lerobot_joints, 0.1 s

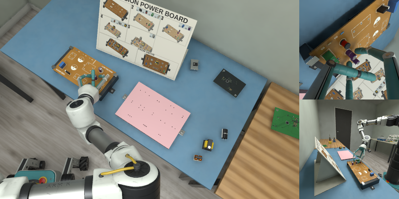R joints 58 88 -107 123 -17 -36 106, 513 -396 56, 75 1 -67, 67 -4 74, 52, tips 0 54 154, 19 11 200, -19 11 199. Torso joints 351. Base. Camera 74 -604 983, 34 -3 -94, -2 -100 3
{"j1.pos": 57.8, "j2.pos": 88.2, "j3.pos": -107.2, "j4.pos": 123.2, "j5.pos": -16.8, "j6.pos": -36.2, "j7.pos": 106.2, "grip.pos": 30, "thumb_x.pos": 0.0, "thumb_y.pos": 53.6, "thumb_z.pos": 153.9, "index_x.pos": 19.0, "index_y.pos": 10.7, "index_z.pos": 200.1, "middle_x.pos": -18.6, "middle_y.pos": 11.0, "middle_z.pos": 199.4, "t1.pos": 351.4, "forward.pos": 0.0, "left.pos": 0.0, "turn_left.pos": 0.0}

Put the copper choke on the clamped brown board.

{"j1.pos": 59.0, "j2.pos": 94.6, "j3.pos": -104.4, "j4.pos": 125.8, "j5.pos": -10.4, "j6.pos": -27.9, "j7.pos": 96.1, "grip.pos": 30, "thumb_x.pos": 0.0, "thumb_y.pos": 53.7, "thumb_z.pos": 153.8, "index_x.pos": 18.7, "index_y.pos": 10.6, "index_z.pos": 200.0, "middle_x.pos": -18.7, "middle_y.pos": 10.5, "middle_z.pos": 199.4, "t1.pos": 351.5, "forward.pos": 0.1, "left.pos": 0.1, "turn_left.pos": 0.0}
